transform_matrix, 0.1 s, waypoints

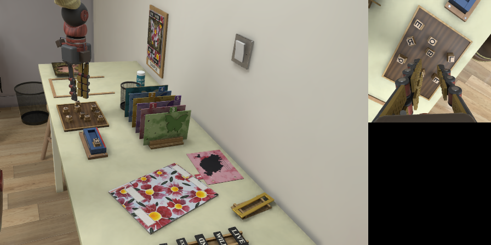R 446 343 98, 0 -1 -100, -81 -59 0, 28. Camera 297 -795 596, 41 79 -46, 91 -40 11
matrix: 0.588 -0.809 0.002 0.446 -0.809 -0.588 -0.010 0.343 0.009 0.005 -1.000 0.098; gripper: 0.028

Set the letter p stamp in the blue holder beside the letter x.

matrix: 0.605 -0.797 0.000 0.444 -0.797 -0.605 0.002 0.380 -0.002 -0.001 -1.000 0.078
